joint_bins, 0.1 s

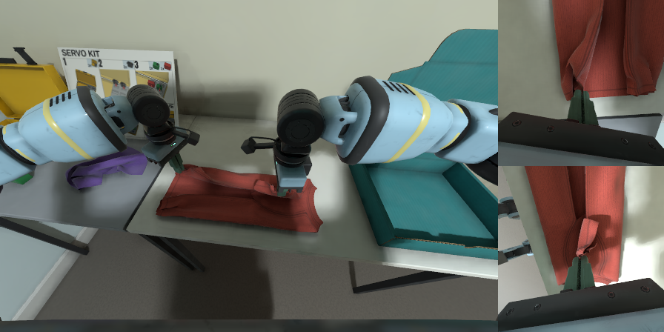R joints 128 28 -91 110 93 -90 -8, 464 -83 67, -1 -1 -100, 100 0 -1, 3. L joints 119 40 -85 94 85 -91 -62, 566 217 34, 1 1 -100, -91 42 -1, 2. Torso joints 278. Base. Head 0 49. Camera 231 0 426, 66 0 -75, 0 -100 0

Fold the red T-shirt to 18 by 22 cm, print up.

127 128 124 130 125 132 128 0 126 129 127 129 127 130 122 7 129 128 128 128 128 128
